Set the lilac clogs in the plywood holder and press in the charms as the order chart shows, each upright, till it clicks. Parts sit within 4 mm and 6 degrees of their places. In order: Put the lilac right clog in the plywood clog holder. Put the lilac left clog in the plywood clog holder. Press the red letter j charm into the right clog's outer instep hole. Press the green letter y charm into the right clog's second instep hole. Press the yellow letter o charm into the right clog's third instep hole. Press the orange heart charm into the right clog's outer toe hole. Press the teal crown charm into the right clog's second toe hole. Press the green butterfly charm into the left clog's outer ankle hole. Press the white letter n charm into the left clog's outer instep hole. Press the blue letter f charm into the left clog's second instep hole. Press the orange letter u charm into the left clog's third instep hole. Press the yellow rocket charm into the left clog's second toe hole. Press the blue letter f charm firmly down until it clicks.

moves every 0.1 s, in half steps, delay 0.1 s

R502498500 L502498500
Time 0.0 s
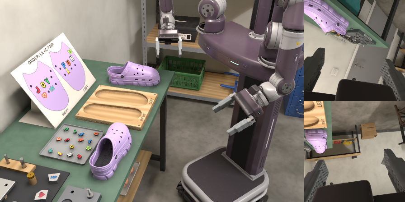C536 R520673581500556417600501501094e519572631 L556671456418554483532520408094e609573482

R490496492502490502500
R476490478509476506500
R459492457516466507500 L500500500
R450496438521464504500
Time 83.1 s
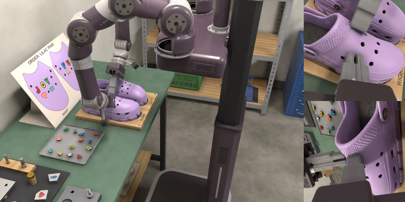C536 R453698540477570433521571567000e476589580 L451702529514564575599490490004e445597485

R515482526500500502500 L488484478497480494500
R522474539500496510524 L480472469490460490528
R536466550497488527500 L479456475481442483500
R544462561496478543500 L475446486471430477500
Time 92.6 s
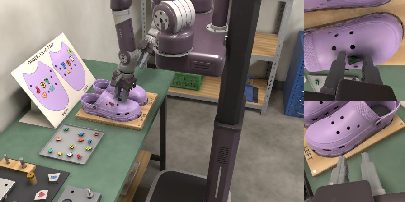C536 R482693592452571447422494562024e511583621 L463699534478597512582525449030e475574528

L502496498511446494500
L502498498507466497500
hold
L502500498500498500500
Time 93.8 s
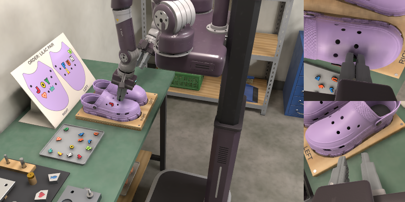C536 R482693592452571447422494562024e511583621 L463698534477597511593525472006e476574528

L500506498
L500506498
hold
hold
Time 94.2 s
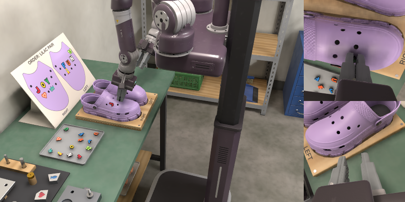C536 R482693592452571447422494562024e511583621 L463699534477597511593525473006e475575528

hold
L499502496513502504500
L499502496527504505500
L501502496534504506500
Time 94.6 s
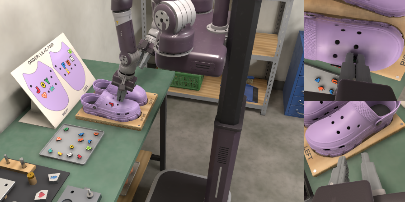C536 R482693592452570447422494562024e511583621 L463699534476596517592528473006e475575527

L501502496532504506500
L502502498530504507500
L502502498528506507500e486532456
L500502500520504506500
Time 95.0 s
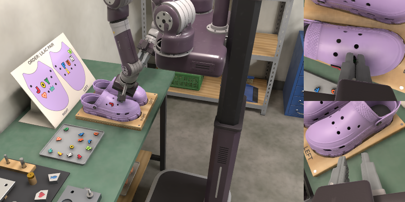C536 R482693591452571447422494562024e511583621 L463699533472588538589538477006e471580518

L496500503509502506500
L491500508501500506500
L488500510497500507500
L488498512495500507500
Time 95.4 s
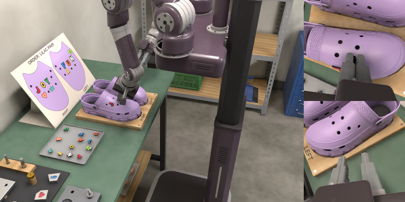C536 R482693591452571448422494562024e511583621 L462699534468585543587544478006e471583514

L488498512495500507500
L490500510
hold
hold
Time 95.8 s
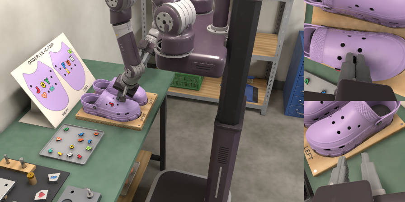C536 R482693591452571447422494562024e511583621 L462699535466585540586545477006e473582517

L489502506498500500500
L487502509494500501500
L484502513491500506500
L481502516490502510500
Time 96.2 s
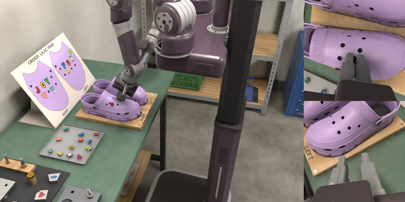C536 R482693591452571448422494562024e511583621 L462699535466586537586544475006e474581518

L477500521488502510500
L475502521486500511500
L477504521483500509500
L479504520481502510500
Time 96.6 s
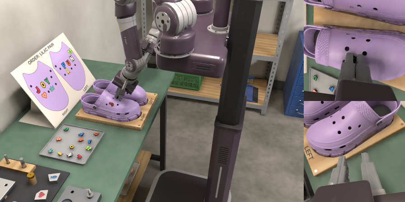C536 R482693591452571448422494562024e511583621 L460698538461588527583546469007e479579526

L477506521479504508500
L479508520476502504500
L481508518477498496500
L485510517478496490500
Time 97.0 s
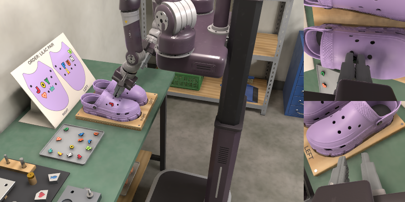C536 R483693591452570448422494562024e511583621 L458697540459590513582543461007e481577531

L488510512486498492500
L490510510497500496500
hold
hold
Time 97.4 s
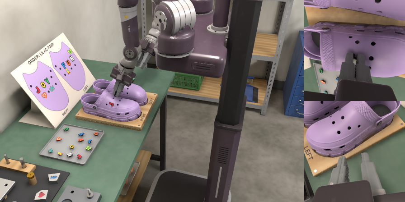C536 R482693591452571448422494562024e511583621 L458697541464593504585534459007e481575536

L492508501511502506500
L493506497520502508500
L495506495526502509500
L497504494524504508500
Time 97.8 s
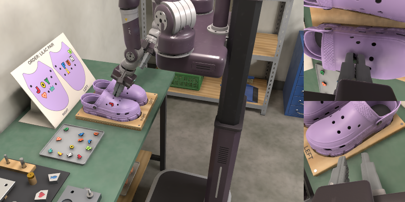C536 R482693592452570447422494562024e511583621 L458697541461591512583541462007e481576533

L497504496511502504500
L496506499496500501500
L497508505485498497500
L495508507480496494500
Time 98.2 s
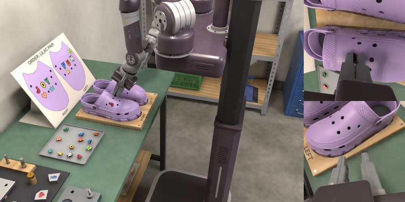C536 R482693591452571447422494562024e511583621 L458697541458589517581545463006e482577530

L496510509477494488500
L494510511479494488500
L494512511482496491500
L494512509487498496500
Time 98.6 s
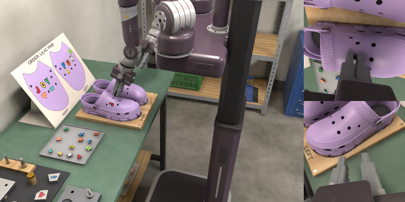C536 R482693591452571448422494562024e511583621 L458697542465594501586532460006e481575537

L493514507489498498500
L493514505489498498500
hold
hold
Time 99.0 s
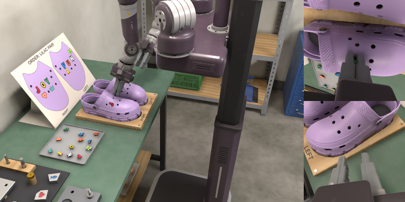C536 R482693592452570448422494562024e511583621 L458698543467594491587527459006e480575543

hold
hold
hold
hold
